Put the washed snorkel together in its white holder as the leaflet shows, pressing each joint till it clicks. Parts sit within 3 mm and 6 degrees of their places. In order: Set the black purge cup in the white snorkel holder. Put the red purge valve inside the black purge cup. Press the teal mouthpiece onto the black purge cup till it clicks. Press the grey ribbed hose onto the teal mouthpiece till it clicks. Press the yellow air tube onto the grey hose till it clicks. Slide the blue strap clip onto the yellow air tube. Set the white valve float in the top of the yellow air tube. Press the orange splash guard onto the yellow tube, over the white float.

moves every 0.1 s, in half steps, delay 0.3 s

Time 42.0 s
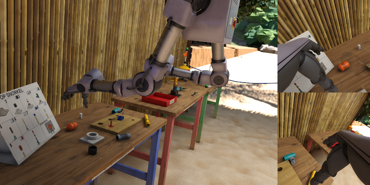C513 R531574662471592525497473596096t515488623i526605624m505606625r484606622l460602603e618547587 L435597574495594534585522453096t515512623i526395624m505394625r484394622l460398603e517548492

hold
L504494492501504502500
L512486482504508502500
L522476468507514503500
L527464455509518506500
L534454443511524509500
L540446434512528511500
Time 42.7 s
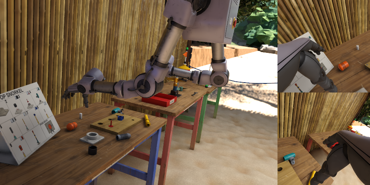C513 R531574662471592525497473596096t515488623i526605624m505606625r484606622l460602603e618547587 L438594570496593537582524448096t515512623i526395624m505394625r484394622l460398603e520549487

L542444430513530513500
L542442427515530514500
L542442427516530513500
L544442426516530513500
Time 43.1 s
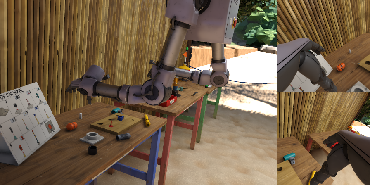C513 R531574662471592525497473596096t515488623i526605624m505606625r484606622l460602603e618547587 L447581555496588547566538435096t515512623i526395624m505394625r484394622l460398603e527552471

L542446427513530513500
L542446427512532511500
L540448427513532508500
L535450427513532505500
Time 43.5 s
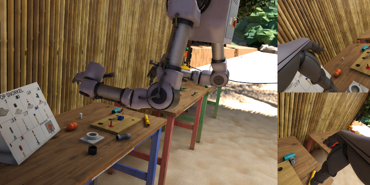C513 R531574662470592525497473596096t515488623i526605624m505606625r484606622l460602603e618547587 L457568539499582557545551427096t515512623i526395624m505394625r484394622l460398603e530550452

L529456436512530504500
L520464448511524502500
L513472462510518500500
L509482474504512499500
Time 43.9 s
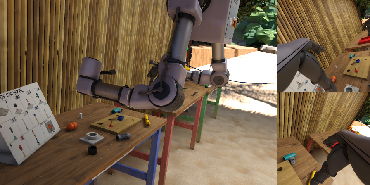C513 R531574662470592525497473596096t515488623i526605624m505606625r484606622l460602603e618547587 L464558526507578563527559424096t515512623i526395624m505394625r484394622l460398603e528543433

L505490487502506499500
L501496494
hold
L500500500
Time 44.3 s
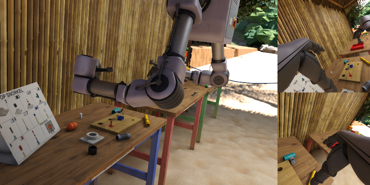C513 R531574662471592525497473596096t515488623i526605624m505606625r484606622l460602603e618547587 L466554520513575565520562424096t515512623i526395624m505394625r484394622l460398603e526539427

hold
Rm500498500
Rm500481499r501490501l500498501
Rm500456485r504458494l505476507
Rm500446462r505437467l511447495
Ri500499500m500461457r503451447l512441467
Rm500484471r501480456l507465454
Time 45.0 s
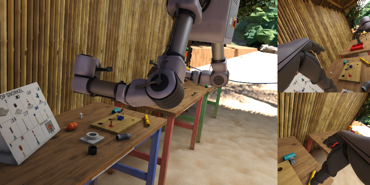C513 R531574662471592525497473596096t515488623i526605624m505592625r485598623l461600604e618547587 L466554520513575565520562424096t515512623i526395624m505394625r484394622l460398603e526539426

Rr500498479l501492468
Ri500501500m500499494r500501493l499502486
Rm500500495l500501494
R500504500 L500504500
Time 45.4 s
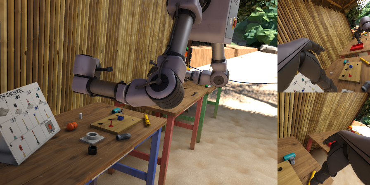C513 R531574662471592525497473596071t515488623i526604625m505544580r489539570l473536569e618547587 L466554520513575565520562424096t515512623i526395624m505394625r484394622l460398603e526539427

R500512500e500512500 L500512500e501512502
R500524500e500526500 L500524500e500526500
R500534500e501538502 L500534500e499538498
R500542500e500542500 L500542500e501542502
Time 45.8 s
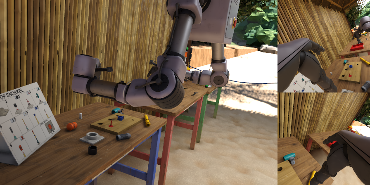C513 R531575662470592525497473596072t515488623i526605625m505543574r489540566l473538560e618547587 L466555520513575565520563424096t515512623i526395624m505394625r484394622l460398603e527540427

R500552500e501542497 L500552500e503546505
R500552500e499542496 L500552500e503546505
R500544500e500540500 L500544500e501542502
R500538500e500540500 L500538500e500540500
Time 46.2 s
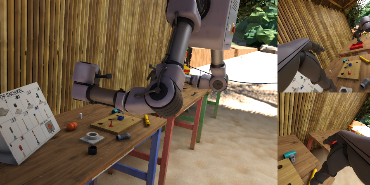C513 R531583662470592525497473596072t515488623i526605625m505543574r489540566l473538560e618556586 L466563520513575565520563424096t515512623i526395624m505394625r484394622l460398603e527549427

R500540500e500542500 L500542500e500542500
R500540500e500542500 L502542499e500542500
R500542500e500542500 L500542500e500542500
R500542500e500542500 L500542500e500542500
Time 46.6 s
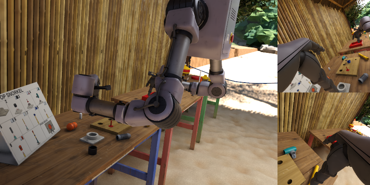C513 R531593662471592525497473596072t515488623i526605625m505543574r489540566l473538560e618565586 L466573520513575565520563425096t515512623i526395624m505394625r484394622l460398603e527558427

R500542500e500542500 L500540500e500542500
R500540500e500542500 L500540500e500540500
R500538500e500540500 L499538498e499540498
R500538500e500540500 L500538500e500540500
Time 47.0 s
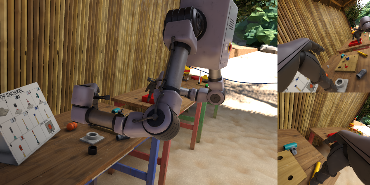C513 R531603662471592525497473596072t515488623i526605625m505543574r489540566l473538560e618575586 L466583520513575565520563424096t515512623i526395624m505394625r484394622l460398603e527568427

R500542500e500542500 L500542500e500542500
R500540500e500542500 L500540500e500542500
R500538500e500542500 L500538500e499540498
R500532500e499540503 L500532500e498538497
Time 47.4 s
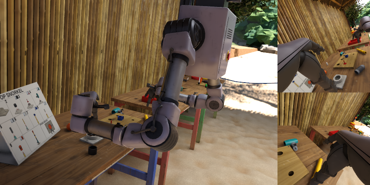C513 R531612662471592525497473596072t515488623i526605625m505543574r489540566l473538560e618584586 L466592520513575565520563424096t515512623i526395624m505394625r484394622l460398603e527577427

R500520500e501530504 L500520500e497528495
R500510500
hold
L500502500
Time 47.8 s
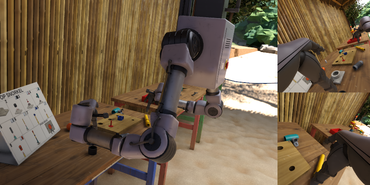C513 R531619662471592525497473596072t515488623i526605625m505543574r489540566l473538560e618592587 L466599520514575565520562424096t515512623i526395624m505394625r484394622l460398603e526585427

hold
hold
hold
B498498504
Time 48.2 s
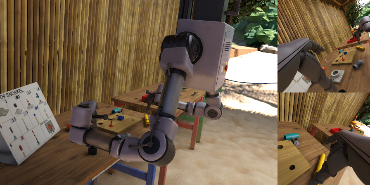C513 R531619662471592525497473596072t515488623i526605625m505543574r489540566l473538560e618592587 L466599520513575565520562424096t515512623i526395624m505394625r484394622l460398603e526585427

B495495512
B492492522
B489488531
B486484540
B483481548
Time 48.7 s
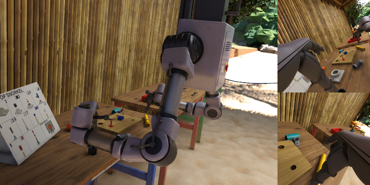C513 R530619661470592524495473596072t515488623i526605625m505543574r489540566l473538560e618592589 L468599518512575566522562425096t515512623i526395624m505394625r484394622l460398603e532585426

B480478555
B477474562
B476472567
B475471571
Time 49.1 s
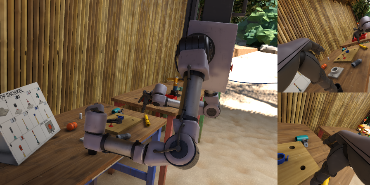C513 R519619657467592520480473594072t515488623i526605625m505543574r489540566l473538560e617592599 L480599506502575567533562429096t515512623i526395624m505394625r484394622l460398603e556585425

B473469576
B473468578
B472466581
B472467580
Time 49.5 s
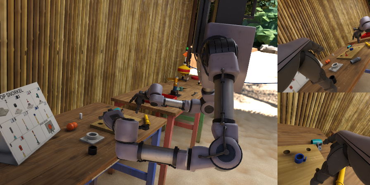C513 R505619649463592512461473588072t515488623i526605625m505543574r489540566l473538560e614592613 L499599493487575565547563438096t515512623i526395624m505394625r484394622l460398603e591585431

B472467580
B473468578
B474469574
B475471571
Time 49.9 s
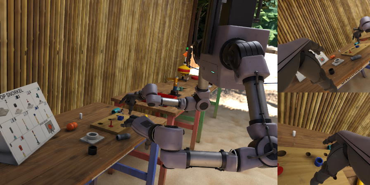C513 R492619637461592503440473575072t515488623i526605625m505543574r489540566l473538560e606592629 L525599484472575560561563452096t515512623i526395624m505394625r484394622l460398603e629585446

B476473566
B479476560
B482479551
B484482544
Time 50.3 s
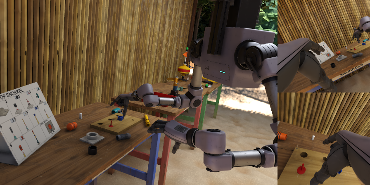C513 R483619624462592494425473561072t515488623i526605625m505543574r489540566l473538560e596592641 L548599482459575553570563466096t515512623i526395624m505394625r484394622l460398603e659585467

B486486536
B490489528
B493493518
B497497509
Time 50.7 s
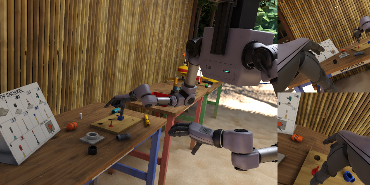C513 R479619615463592489418473550072t515488623i526605625m505543574r489540566l473538560e589592647 L563599483452575546574563476096t515512623i526395624m505394625r484394622l460398603e675585484

hold
hold
hold
hold
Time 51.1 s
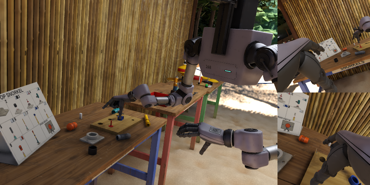C513 R478619612463592488416473547072t515488623i526605625m505543574r489540566l473538560e587592648 L567599484451575545575563479096t515512623i526395624m505394625r484394622l460398603e678585488

hold
hold
R495502482496496498500t500502501i500498501
R490504464493494497500t500506501i499494501
